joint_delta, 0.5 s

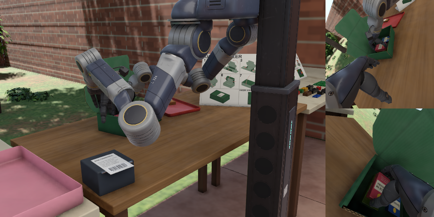R joints 2 46 -65 82 9 -84 62, 514 53 833, -1 0 -100, 100 2 -1, 81, tips 15 -2 125, 21 95 125, 4 95 125, -13 95 122, -28 91 109. L joints 83 52 -74 110 80 -85 -36, 402 260 923, -1 0 -100, -57 82 0, 96, tips 16 12 123, 21 -105 124, 4 -106 125, -12 -106 122, -28 -104 102. Torso joints 565. Base. Camera -385 1028 1255, 55 -79 -28, -82 -57 -3

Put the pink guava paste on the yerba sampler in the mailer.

R501494496491494513504485t500510501i500495501m501496500r501499500l500500500 L498500500498500500500500t500500500i500500500m500500500r500500500l500500500 B500500500
